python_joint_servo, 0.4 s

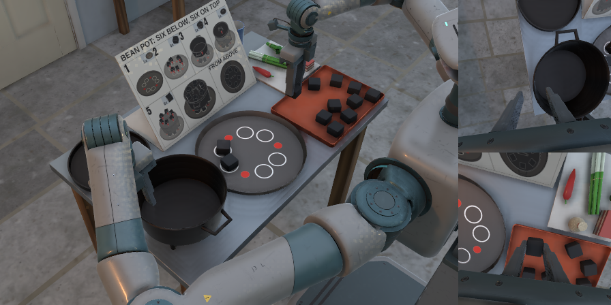R joints 95 42 -91 114 -86 90 -113, 547 -188 78, 0 0 -100, 9 -100 0, 37. L joints 98 76 -81 109 104 -101 35, 493 461 166, 0 -13 -99, 0 -99 13, 54. Torso joints 570. Base. Camera -73 797 1040, 45 -50 -74, -74 -67 0
right.servo_j([1.653, 0.728, -1.587, 1.992, -1.502, 1.579, -1.970])
right.gripper.move(0.037)
left.servo_j([1.714, 1.327, -1.410, 1.901, 1.808, -1.766, 0.618])
left.gripper.move(0.054)
torso.move(0.570)
base.move(0.000, 0.000, 0.000)

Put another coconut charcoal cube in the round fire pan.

right.servo_j([1.696, 0.511, -1.585, 2.043, -1.450, 1.560, -1.524])
right.gripper.move(0.000)
left.servo_j([1.716, 1.327, -1.410, 1.901, 1.809, -1.768, 0.618])
torso.move(0.569)
